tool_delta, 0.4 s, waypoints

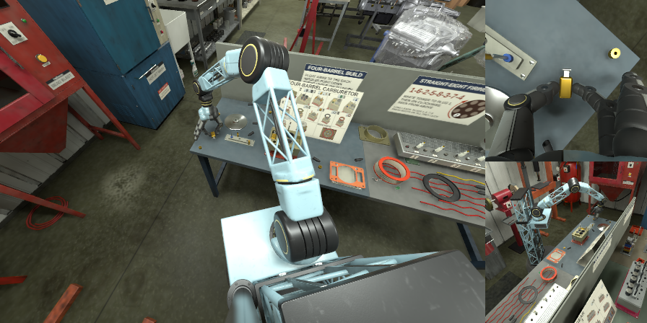R -189 758 718, 6 96 -27, -96 -3 -29, 21, tips 0 -24 175, 30 107 171, 0 20 178, -30 107 171. Base. Camera 1613, 0 83 55, 100 0 0

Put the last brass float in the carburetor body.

R513499458494499521485t500508498i500501500m500486495r500501500 B500500500
